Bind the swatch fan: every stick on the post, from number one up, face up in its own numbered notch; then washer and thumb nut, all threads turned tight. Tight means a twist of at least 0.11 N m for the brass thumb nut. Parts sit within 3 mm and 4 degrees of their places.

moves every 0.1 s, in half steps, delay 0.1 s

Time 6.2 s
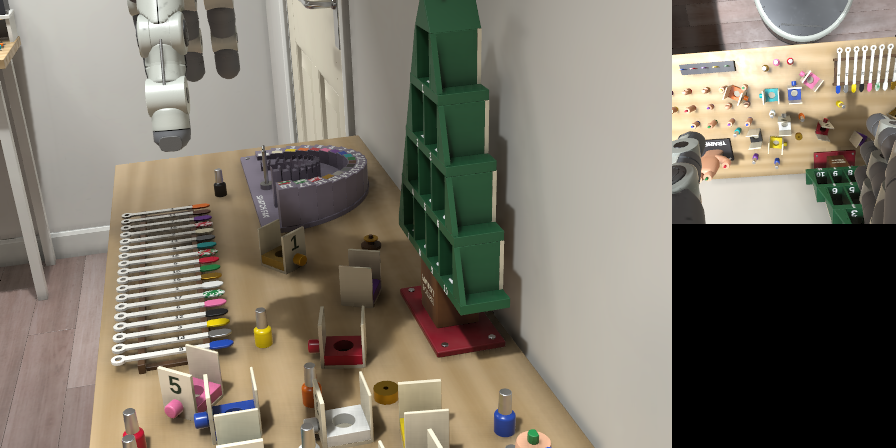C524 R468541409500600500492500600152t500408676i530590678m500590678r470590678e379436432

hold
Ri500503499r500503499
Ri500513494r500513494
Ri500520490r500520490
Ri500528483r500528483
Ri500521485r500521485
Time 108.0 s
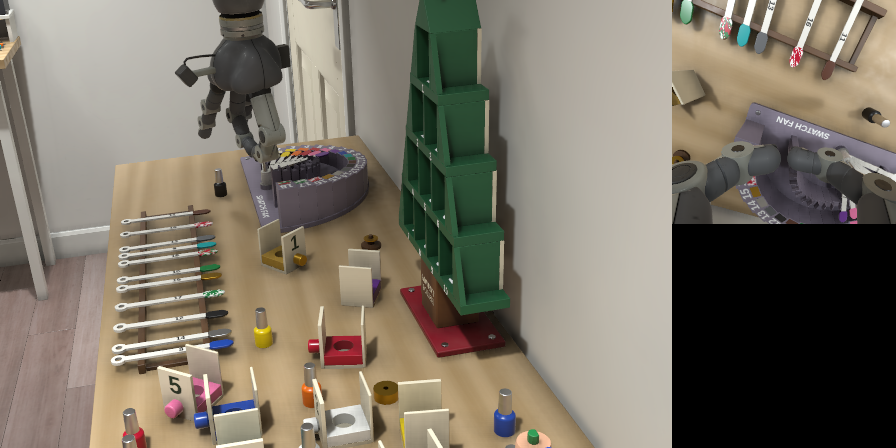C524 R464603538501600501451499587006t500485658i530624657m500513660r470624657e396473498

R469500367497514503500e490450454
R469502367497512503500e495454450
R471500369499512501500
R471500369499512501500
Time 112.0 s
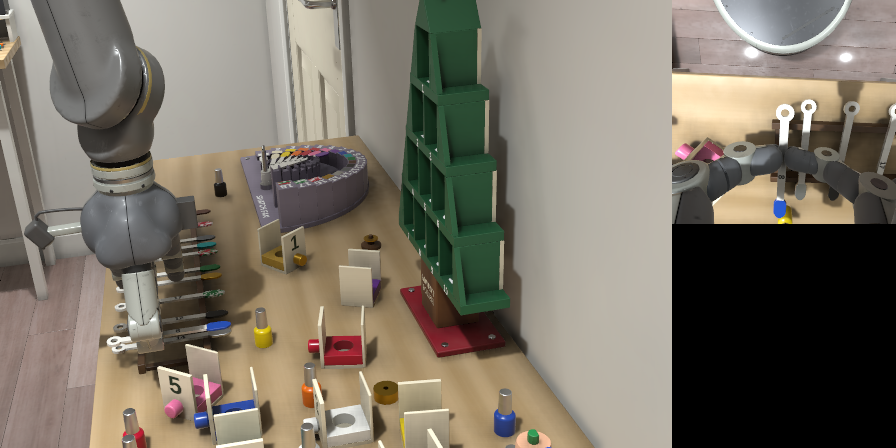C524 R443619447500600502480498598001t500486658i530619661m500510660r470619661e412456451

R505458517i500493505r500493505
R508436541500498500500t500503498m500496498
R515422566500496500500i500495504r500495504e428464548
R522440591499494501500i500494504r500494504e443482559
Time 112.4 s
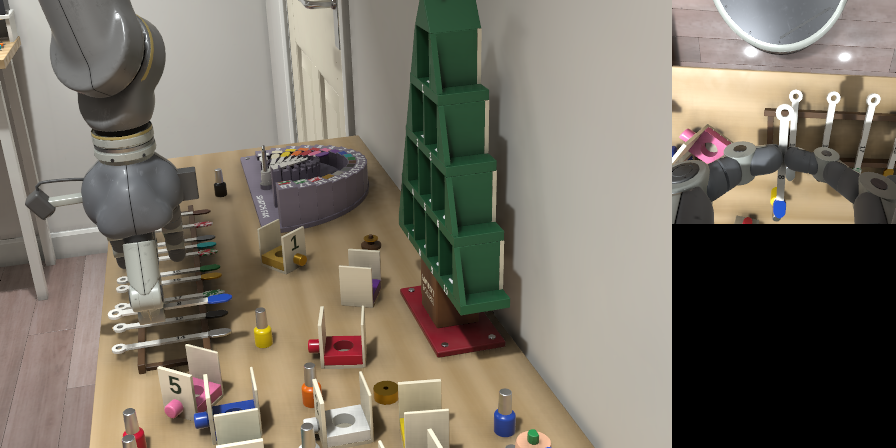C524 R445607454500600503479497598001t500486658i530613666m500510660r470613666e399449458

R527468611499492501500i500494504r500494504e468504563
R530490623499492501500
R528498624500494500500
R527500623500494500500
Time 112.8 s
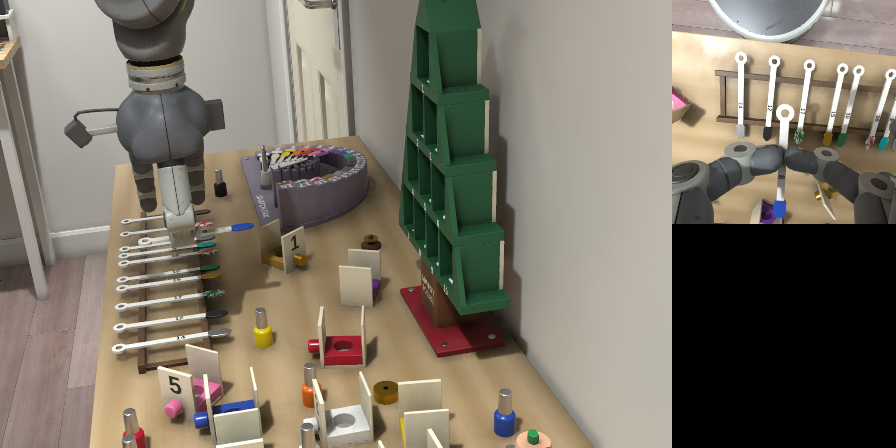C524 R451601478499600502474498596001t500486658i530607670m500510660r470607670e395451472

R528500621500492500500
R528502621500492500500
R528500621501492499500e496540561
R528500621500492497500e497544558
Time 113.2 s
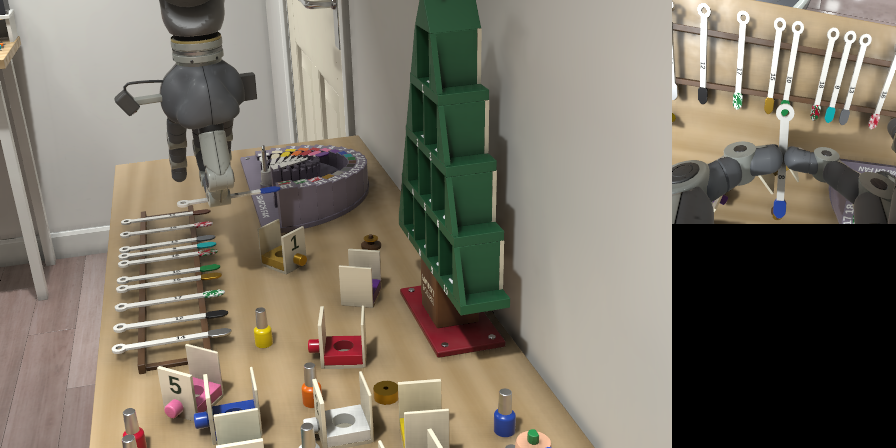C524 R456601502499600501469499595001t500486658i530606670m500510660r470606670e395457482

R528500621500492497500e502548552
R528500621501492499500e507554551
R530500620501492499500
R528500621501494499500
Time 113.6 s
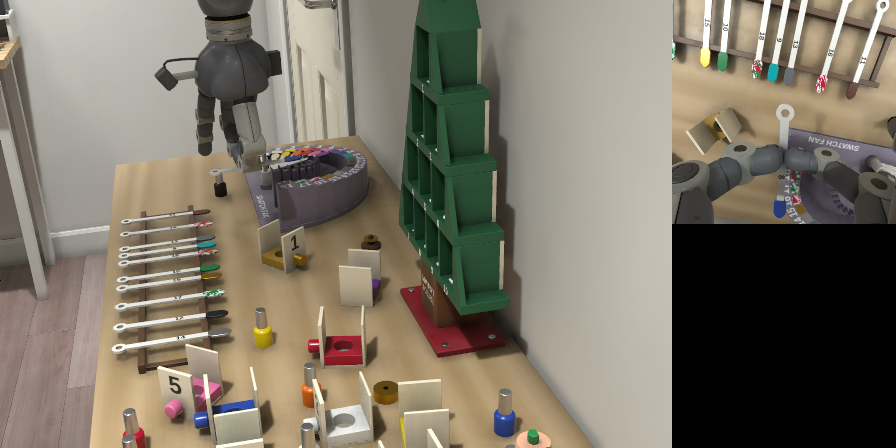C524 R463601533499600500463500593001t500486658i530606670m500510660r470606670e396472497

R528500621501494499500
R527500614501492499500
R525500606501492499500
R522506591501494499500
